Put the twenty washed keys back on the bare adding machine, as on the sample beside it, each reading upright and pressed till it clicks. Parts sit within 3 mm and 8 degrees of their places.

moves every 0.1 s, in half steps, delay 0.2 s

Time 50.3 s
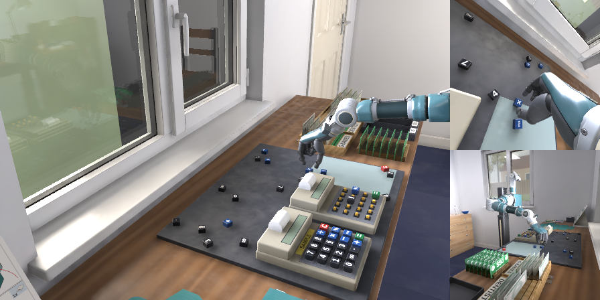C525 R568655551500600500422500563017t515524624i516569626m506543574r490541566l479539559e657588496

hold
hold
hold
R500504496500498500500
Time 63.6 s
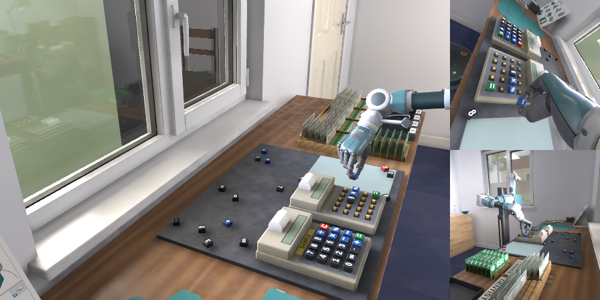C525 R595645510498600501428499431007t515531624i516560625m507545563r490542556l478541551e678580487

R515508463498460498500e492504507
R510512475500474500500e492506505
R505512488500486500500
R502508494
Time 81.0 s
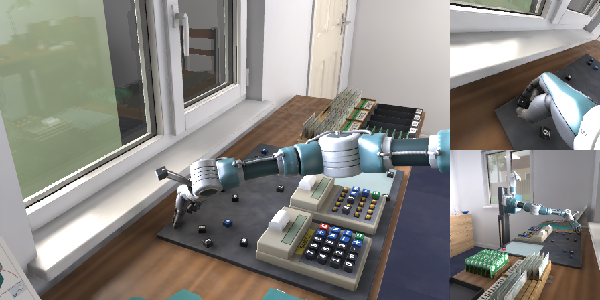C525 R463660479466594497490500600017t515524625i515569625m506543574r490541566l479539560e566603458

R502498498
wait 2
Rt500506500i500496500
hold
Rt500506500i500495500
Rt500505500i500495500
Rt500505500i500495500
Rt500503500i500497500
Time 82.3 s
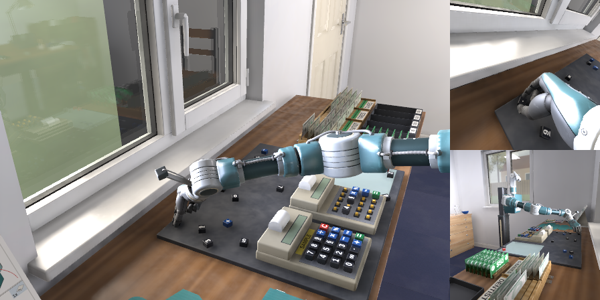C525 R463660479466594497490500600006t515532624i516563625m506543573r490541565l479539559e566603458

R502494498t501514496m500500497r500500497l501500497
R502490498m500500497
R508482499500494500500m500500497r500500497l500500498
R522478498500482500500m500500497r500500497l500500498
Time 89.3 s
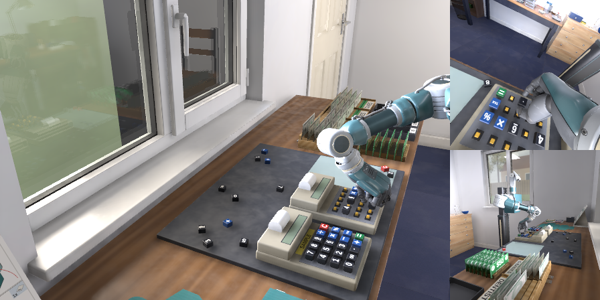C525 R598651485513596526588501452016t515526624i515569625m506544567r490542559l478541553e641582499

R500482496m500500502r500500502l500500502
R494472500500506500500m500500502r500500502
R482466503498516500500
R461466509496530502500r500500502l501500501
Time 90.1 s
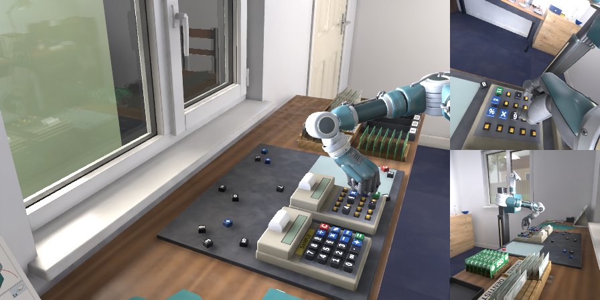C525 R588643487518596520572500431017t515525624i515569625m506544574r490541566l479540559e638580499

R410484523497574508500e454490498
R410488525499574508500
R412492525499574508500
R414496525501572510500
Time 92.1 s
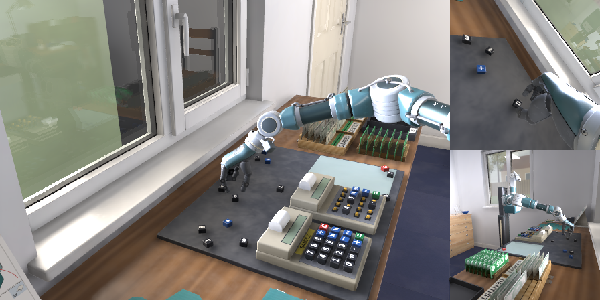C525 R504655510500600500400500497016t515525624i515569625m506543574r490541566l479539560e604582493

R502500496502500500500
hold
hold
hold
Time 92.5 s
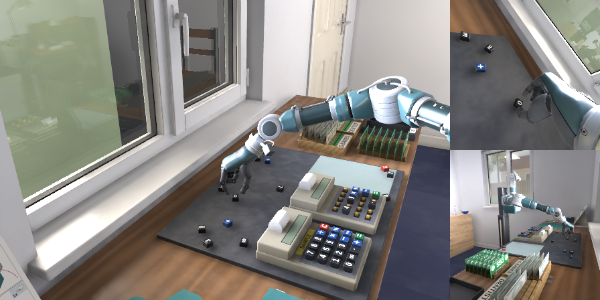C525 R504656510500600500400500497016t515525624i515569625m506543574r490541566l479539560e604582493

R502504498e494500498
R502510498
R500514496
R502516496500502500500
R502512496
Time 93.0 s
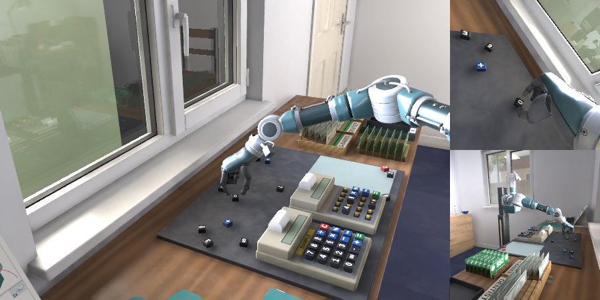C525 R504657510500600500400500497016t515525624i515569625m506543574r490541566l479539560e604582493

R502508498
hold
hold
hold
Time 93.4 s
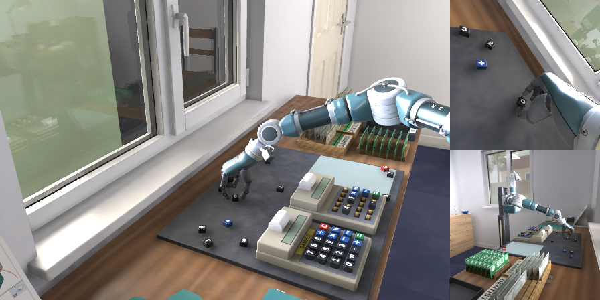C525 R504660510500600500400500498016t515525624i515569625m506543574r490541566l479539560e603583493

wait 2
Rt500504500i500496500
hold
Rt500504500i500496500
Rt500504500i500496500
Rt500504500i500496500
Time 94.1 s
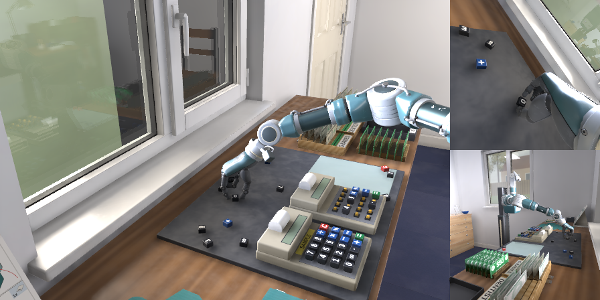C525 R504660510500600500400500498012t515527624i516566625m506543574r490541566l479539560e603583493

Ri500495500
Rt500500499i500499500
Rt501505498i501494498m500500499r500500499l500500499
Rt501511497i502489496m500500497r500500497l501500497
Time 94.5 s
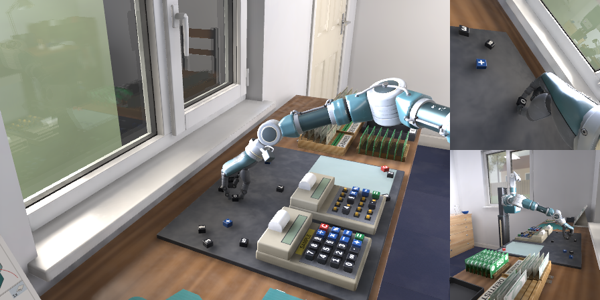C525 R504660510500600500400500498008t515530624i515563626m506543574r490541566l479539560e603583493

Rt501514496i502487495
R502494496i501488496m500500497r500500497l501501497
R502490496m500500497r500500497l501501497
R506478496500498500500m500500497r500500497
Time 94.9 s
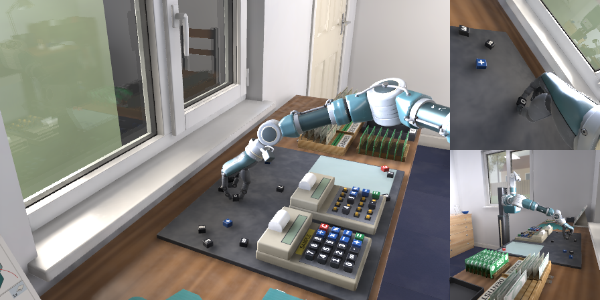C525 R504660510500600500400500498006t515531624i516561625m506543571r490540564l479539557e603583493

R513464491500494500500m500500497r500500497l500500498
R535450483500488500500
R564446469500478500500i502488496m500500497r500500497l500500498e566474521
R591448459500470500500e592476523
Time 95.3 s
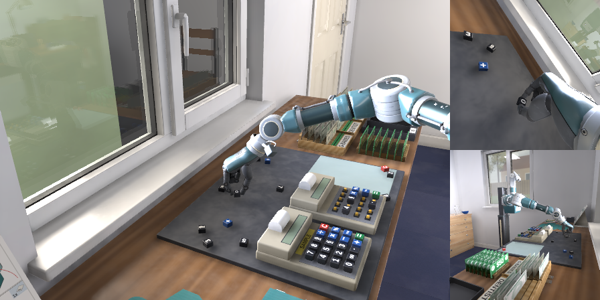C525 R507654508500600500400500494006t515531624i515561625m507544567r490540560l479540554e608580494

R607456452500462500500m500500497r500501498l500501498e604488520
R616466447500460500500e611496513
R618474445500458500500e611500505
R622482442500456498500m500501499r499501499l500501499
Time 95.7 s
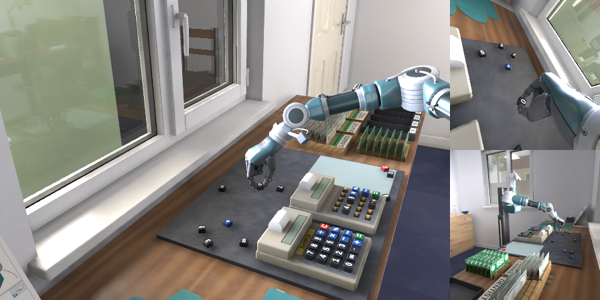C525 R524645501499600501404499473006t515531624i516561625m507544565r491541558l479540552e623576498

R622484444498456498500
R622488444498456498500
R622494444498458498500m500501499r500501499
R622498444500458498500
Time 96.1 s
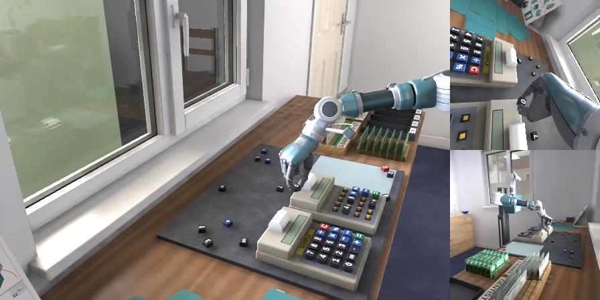C525 R549642490499600501416500446006t515531624i516561625m507544563r490542557l478541551e646578498

R624502444500456498500
R616508447500458498500
R603514452498462498500
R583520461498470498500
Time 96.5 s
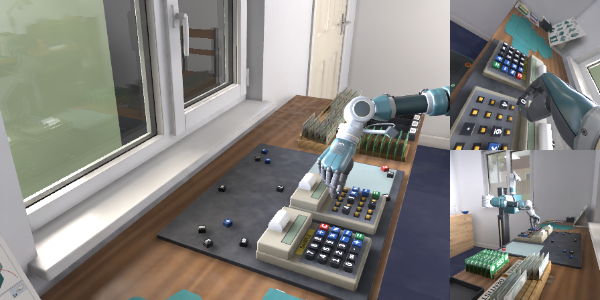C525 R577642478498600502438500421007t515531624i516561625m507545562r490543556l478541551e670583491

R562524471498478498500
R541524481500486498500
R519518490
R506512496500498498500
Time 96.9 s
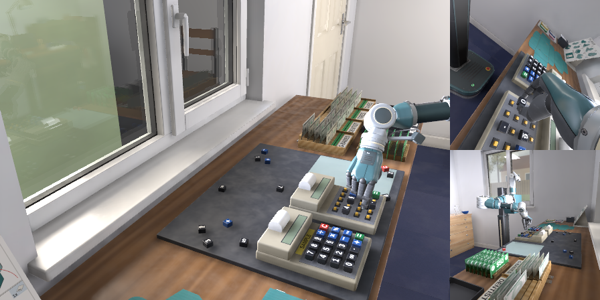C525 R590646472499600501452500412007t515531624i516561625m507545562r490543556l478541551e679585487

hold
hold
hold
hold
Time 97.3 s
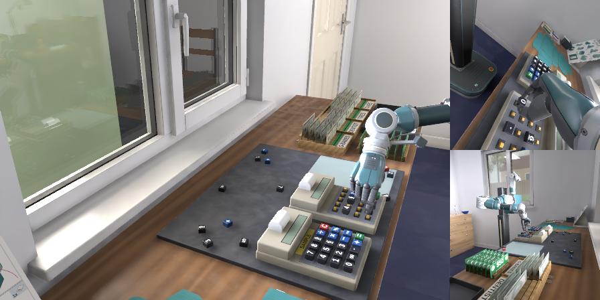C525 R591648472500600500453500412007t515531624i516561625m507545562r490543556l478541551e679585487

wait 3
R502504496500502500500
R502508496
R504514496500502500500
R502514498
R500512498
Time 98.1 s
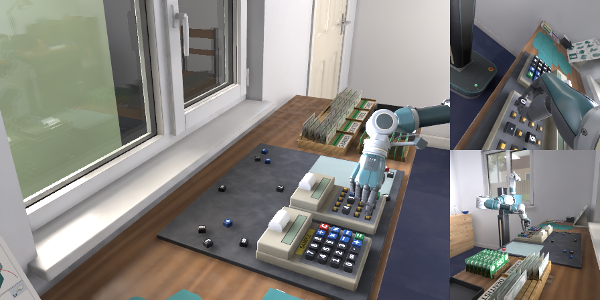C525 R591649472500600500452500412007t515531624i516561625m507545562r490543556l478541551e679585487

R500506498
hold
R502500498
hold
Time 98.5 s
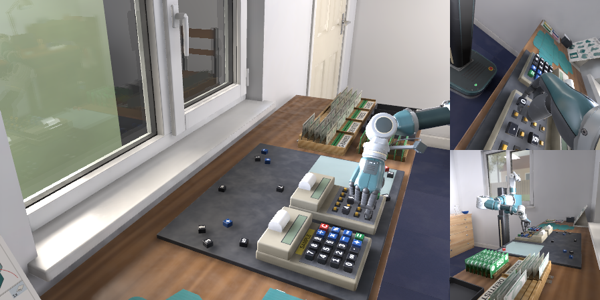C525 R591651472500600500452500412007t515531624i515561625m507545562r490543556l478541551e678585487

hold
hold
Rt501507498i501494498
Rt500499500i500499500
Ri500501500
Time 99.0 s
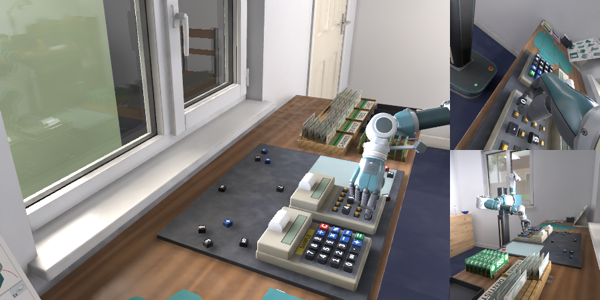C525 R591651472500600500452500412007t515532624i515561625m507545562r490543556l478541551e678585487

Rt500498500i500501500
Rt500498500i500502500
Rt500497500i500502500
Ri500503500
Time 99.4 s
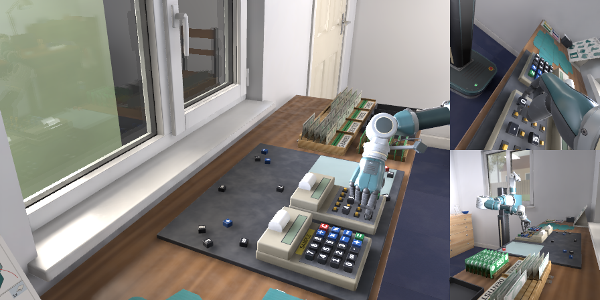C525 R591651472500600500452500412010t515530624i515563625m507545562r490543556l478541551e678585487

Rt500497500i500504500m500500502r500498503l500499501
Rm500499506r500498506l500498505
Rr500498506l500499504
R500492498i500501500m500500506r500500503l501499506
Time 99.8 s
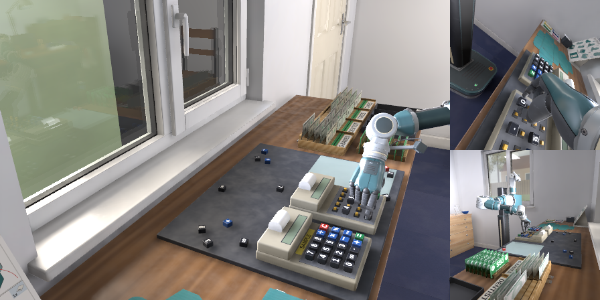C525 R591651472500600500452500412015t515526624i515567625m507545564r490541558l478541551e678585487

R500482498t501499501m500500503r500500502
R494472496500506500500r500500502l501499504
R480466498500514500500t500499500m499500502r500500502l500500502
R456466497500528500500r500500502
